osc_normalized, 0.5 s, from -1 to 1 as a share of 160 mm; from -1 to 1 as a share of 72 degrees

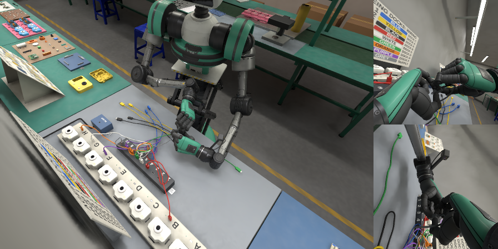R 453 107 115, 71 -30 -64, 60 74 32, 1, tips 17 34 107, 19 55 109, 7 44 67, -10 41 58, -21 41 52. L 448 99 103, -56 -81 -20, -65 57 -50, 0, tips 17 -36 106, 18 -58 108, 7 -45 63, -10 -43 56, -22 -42 51. Base. Camera 971 359 796, -62 -25 -74, -44 90 6

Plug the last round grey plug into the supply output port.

[0.000, 0.000, 0.000, 0.000, 0.000, 0.000, 1.00, 0.000, 0.009, -0.006, 0.000, 0.000, 0.000, 0.000, 0.009, -0.023, -0.004, 0.015, -0.013, -0.005, 0.007, -0.014, 0.000, 0.000, 0.000, 0.000, 0.000, 0.000, 0.78, -0.004, 0.056, 0.014, -0.010, -0.061, 0.011, 0.000, 0.003, 0.022, 0.001, 0.005, 0.009, 0.000, 0.000, 0.000, 0.000, 0.000, 0.000]
